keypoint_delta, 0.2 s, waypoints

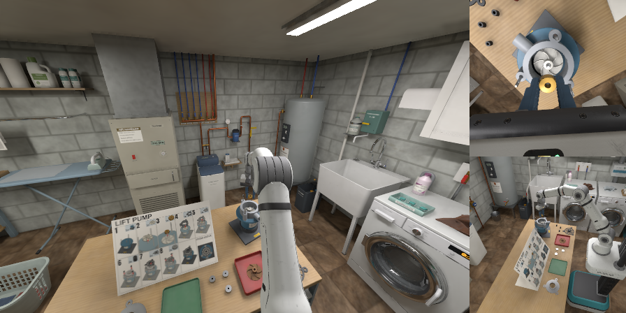R 87 540 716, 0 100 0, -98 0 19, 25. Base. Camera 780, 0 39 92, 100 0 0

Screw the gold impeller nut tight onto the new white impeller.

R499523500475501505525500496 B500500500
